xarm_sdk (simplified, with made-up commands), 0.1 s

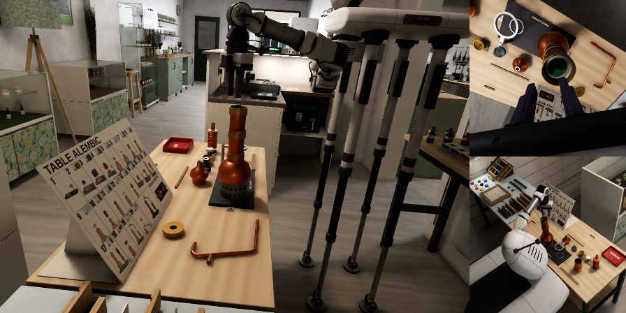R 620 474 362, 1 1 -100, -64 77 0, 34. Base. Camera 566 1442 511, 4 -94 -35, -100 -6 6
arm.set_servo_cartesian([620.3, 473.6, 361.6, 180.0, 0.5, -140.6])
arm.set_gripper_position(259)
base.move(0.0, 0.0, 0.0)

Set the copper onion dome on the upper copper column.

arm.set_servo_cartesian([663.3, 445.3, 353.3, 179.9, 0.4, -140.6])
arm.set_gripper_position(310)
base.move(0.0, 0.2, 0.0)
